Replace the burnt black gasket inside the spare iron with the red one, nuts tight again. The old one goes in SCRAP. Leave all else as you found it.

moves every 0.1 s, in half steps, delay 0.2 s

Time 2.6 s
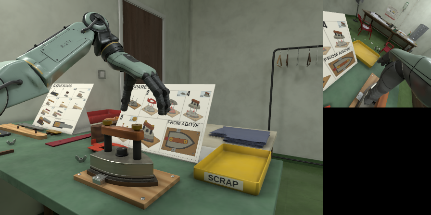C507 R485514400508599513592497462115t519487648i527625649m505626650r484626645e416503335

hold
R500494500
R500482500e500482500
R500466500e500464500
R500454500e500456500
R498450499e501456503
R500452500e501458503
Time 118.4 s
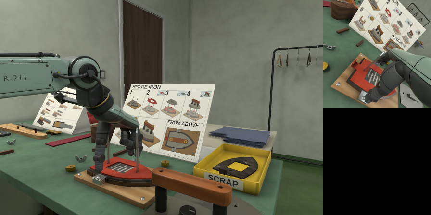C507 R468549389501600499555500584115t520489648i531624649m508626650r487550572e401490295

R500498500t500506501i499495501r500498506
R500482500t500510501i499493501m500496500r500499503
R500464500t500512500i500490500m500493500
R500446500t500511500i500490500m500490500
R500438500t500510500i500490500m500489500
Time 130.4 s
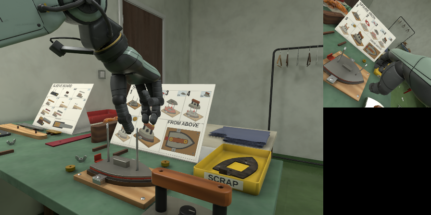C507 R489520362516599507551486585054t519520649i531593650m508593650r487548580e399491286

R557530418503500488500
R556530420504500491500
R555528424504502491500
R543522438501502492500
R531516457501500494500
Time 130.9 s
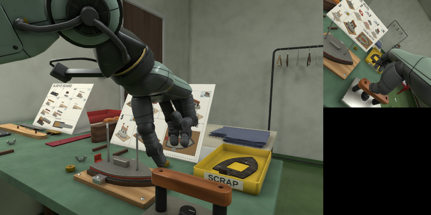C507 R506528340525596512549477584054t519520649i531593650m508593650r487548580e399491283

R514510478500500496500
R506504492
hold
hold
hold
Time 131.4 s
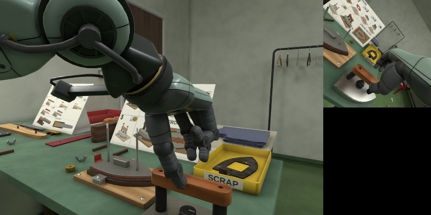C507 R510531334528595512548475584054t519520649i531593650m508593650r487548580e400491282

R502516501t500504500i500496500m500496500
R504532502t500506500i500494500m500494500
R502534501
R500530500t500504500i500494500m500494500
R498518499t500503500i500494500m500494500
R500504500t500503500i500494500m500494500
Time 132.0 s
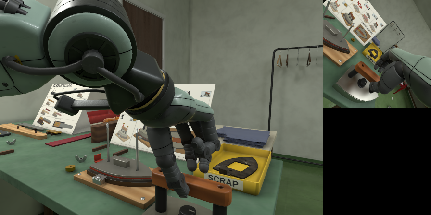C507 R511537334528595512548475584043t520525649i531587650m508587650r487548580e400491282

R500500500t500504500i500494500m500494500
Rt500504500i500494500m500494500
Rt500504500i500494500m500494500
Rt500504500i500499500m500500499
Rt500504499i499497499m500497498
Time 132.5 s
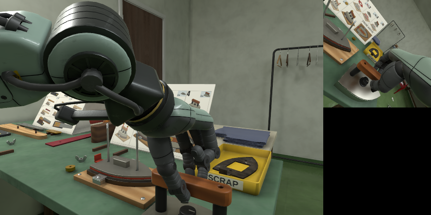C507 R511538334528595512548475584029t520530649i531578650m508578651r487548580e400491282

Rt501514497i498493498m500492497r500500497
Rt502522493i498487496m500487495r500500496
Rt502524493i498487496m499487495
Rt502525493i498486496m499486495r500500497
Rr500500497
Rr500500497
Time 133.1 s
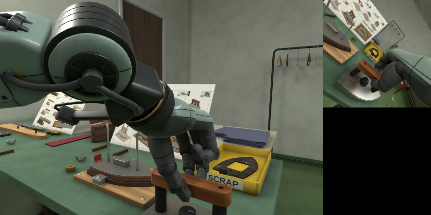C507 R511538334528595512548475584025t520532648i530576650m508577650r487549576e400491282

R500496500i499487496r500501497
R500480500r500501497
R500458500
R500430500t502526492m500488495r500501497
R497408503500502500500
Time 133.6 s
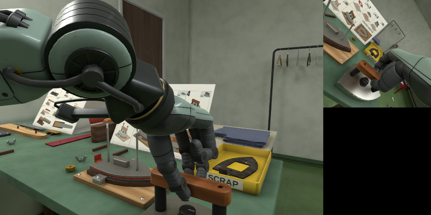C507 R511536334528595512549475584025t519531649i531575650m508575650r487550571e400491282

R493396510
R487396518i498489496r499502499
R478402529
R468410542
R459422556
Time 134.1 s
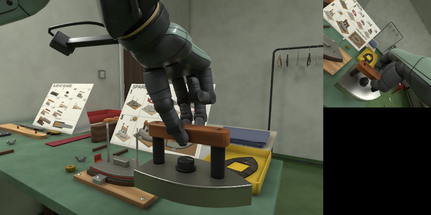C507 R509510337528595512549475583025t519531649i531575650m509575650r486551568e403491283

R451434568
R444450575500500500500
R442466579
R439478580502500501500
R439484582
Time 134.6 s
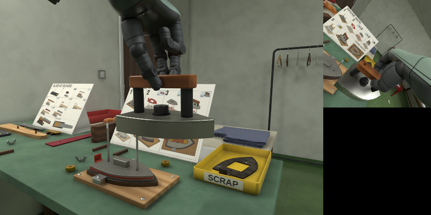C507 R496493354529595511550475583025t519531649i531575650m509575650r486552568e403491288

R438490584
R438496584
R442506579
R449514569
R462522551502500501500
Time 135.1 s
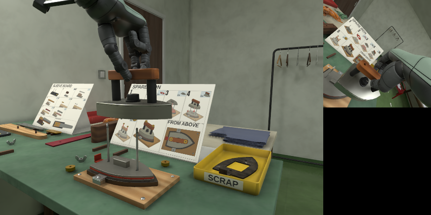C507 R478490378528595511550475583025t519531649i531575650m509575650r486552568e401490293

R475530530
R490536513
R497538501
R499536497
R500530500t503527492m499489496
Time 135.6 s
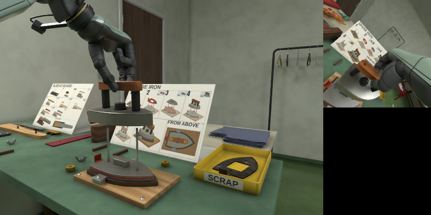C507 R471499388528595511550475583025t519531649i531575650m509575650r486552568e398491292

R500518500
R498506499
R498500499
hold
hold
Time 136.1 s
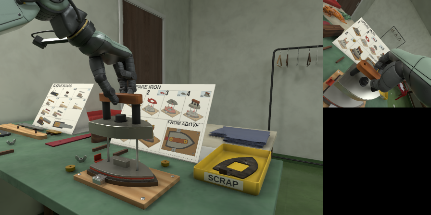C507 R471505388528595512550475583025t520531649i531575650m508575650r486552568e396491290

R503500499496502500500
R503502499492502503500
R502504501
R500508500
R500508500
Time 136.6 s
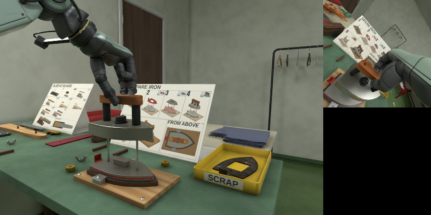C507 R471506388527596508551479583025t520531649i531575650m508575650r486552568e398491292

R498508499
R498506499
hold
R500500500
hold
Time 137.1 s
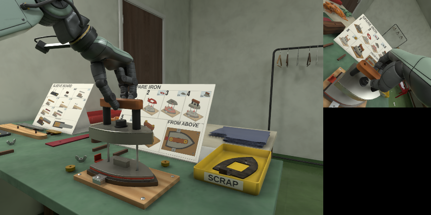C507 R471509388527596508551478583025t520531649i531575650m508575650r486552568e397491291

hold
hold
R498512499
R498528499
R501538498
R501542498
